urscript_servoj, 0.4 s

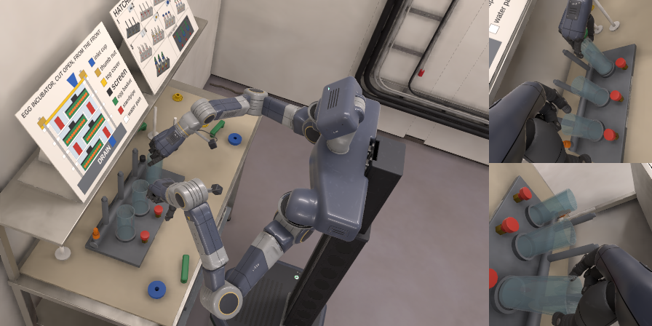R joints 22 73 -68 87 61 -60 -22, 580 32 1017, 46 0 -89, 26 96 14, 31, tips 15 14 124, 15 77 125, 7 44 67, -9 40 59, -21 38 54. L joints 61 77 -43 103 85 -98 -17, 462 268 1114, 15 9 -98, -67 74 -3, 42, tips 15 -7 124, 15 -86 125, 6 -43 74, -9 -40 66, -21 -39 59. Torso joints 556. Base. Camera 185 1097 2344, 6 -66 -75, -94 -28 17
servoj([0.3760, 1.2758, -1.1826, 1.5270, 1.0604, -1.0487, -0.3833]) # right
rq_move(172) # right
set_thumb([0.015, 0.014, 0.124]) # right
set_index([0.015, 0.077, 0.125]) # right
set_middle([0.007, 0.044, 0.067]) # right
set_ring([-0.009, 0.040, 0.059]) # right
set_little([-0.021, 0.038, 0.054]) # right
servoj([1.0641, 1.3372, -0.7499, 1.7978, 1.4906, -1.7141, -0.2975]) # left
rq_move(143) # left
set_thumb([0.015, -0.007, 0.124]) # left
set_index([0.015, -0.086, 0.125]) # left
set_middle([0.006, -0.043, 0.074]) # left
set_ring([-0.009, -0.040, 0.066]) # left
set_little([-0.021, -0.039, 0.059]) # left
set_torso([0.556])
set_base([0.000, 0.000, 0.0000])

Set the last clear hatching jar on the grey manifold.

servoj([0.3837, 1.2630, -1.1901, 1.5293, 1.0517, -1.0409, -0.3913]) # right
rq_move(211) # right
set_thumb([0.017, 0.042, 0.118]) # right
set_index([0.018, 0.051, 0.118]) # right
set_little([-0.020, 0.038, 0.054]) # right
rq_move(144) # left
set_thumb([0.015, -0.008, 0.124]) # left
set_index([0.015, -0.085, 0.125]) # left
set_base([0.000, 0.000, -0.0002])
